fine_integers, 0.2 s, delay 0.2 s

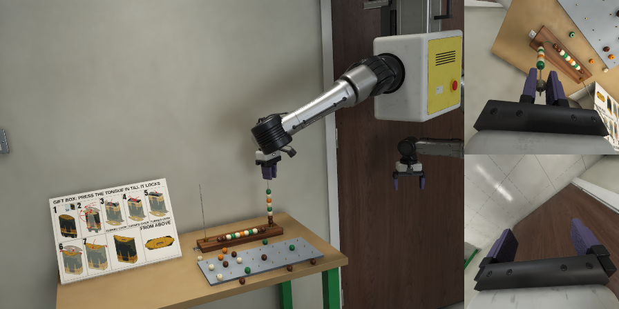R 140 -220 850, 0 0 -100, 78 62 0, 94. L 434 318 998, 0 0 -100, -9 100 0, 19. Base. Camera -705 1537 1503, 72 -65 -24, -69 -72 -9
14022,-22005,84968,13662,28289,67,9400,43438,31805,99766,1462,-31370,-49,1895,0,0,0

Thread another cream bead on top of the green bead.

14019,-22011,84971,13663,28290,67,9400,43446,31797,99837,1599,-31363,-48,3395,5,-2,-2
